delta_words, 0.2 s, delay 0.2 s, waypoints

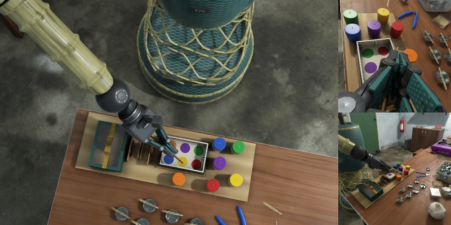R -1 1130 176, 59 65 -48, -64 1 -77, 1. Camera 1236, 0 97 24, 100 0 0

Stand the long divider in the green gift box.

R right 24 down 2 near 2 ccw 18 close 1
